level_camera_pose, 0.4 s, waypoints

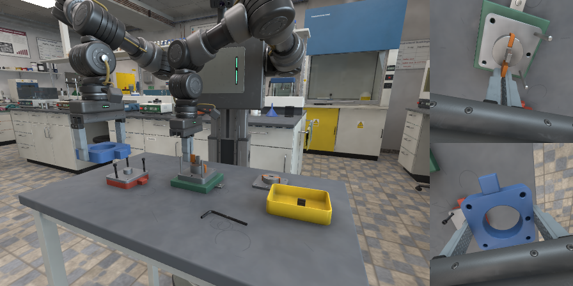R -272 137 513, 0 100 0, -44 0 -90, 92. L -82 191 629, 0 100 0, -41 0 -91, 5. Camera 267, 0 23 97, 100 0 0
R432534378500600500456500410092 L479548407500600500459500409005

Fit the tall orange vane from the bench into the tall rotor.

R432533379500600500456500410082 L479548407499600500459500409000
